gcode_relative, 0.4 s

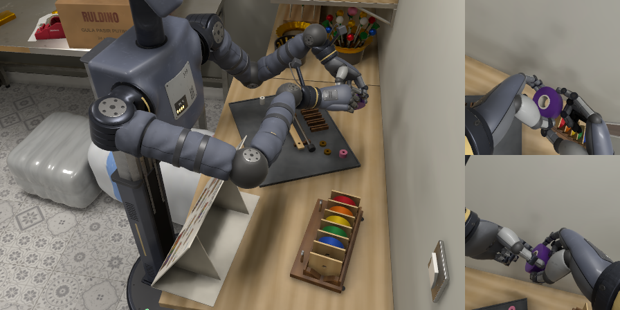R 515 289 326, 28 65 -71, 88 12 46, 46, tips 15 5 124, 15 88 125, 6 43 73, -10 40 65, -21 40 59. L 516 310 317, 37 -75 -54, -68 -62 38, 72, tips 15 -3 124, 24 -90 125, 7 -90 125, -10 -43 56, -22 -42 51. Base. Camera 698 -834 1170, -33 64 -69, 90 43 -4

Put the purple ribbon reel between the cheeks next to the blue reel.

T1 G91 G1 X0.1 Y-1.3 Z-1.2 A0.0 B0.0 C0.0 S29.9
T1 M100 (thumb) 0.9 6.9 -1.0
T1 M100 (index) 0.6 -6.7 -1.0
T1 M100 (middle) 0.0 0.1 -2.2
T1 M100 (ring) 0.0 0.0 -2.3
T1 M100 (little) 1.0 0.0 -1.4
T2 G91 G1 X-6.4 Y12.2 Z9.1 A0.0 B0.0 C0.0 S87.8
T2 M100 (thumb) -0.4 9.6 -0.1
T2 M100 (index) 0.2 -10.4 0.1
T2 M100 (middle) 0.0 -10.3 0.1
T2 M100 (ring) 0.5 -0.5 2.4
T2 M100 (little) -0.4 2.0 4.1
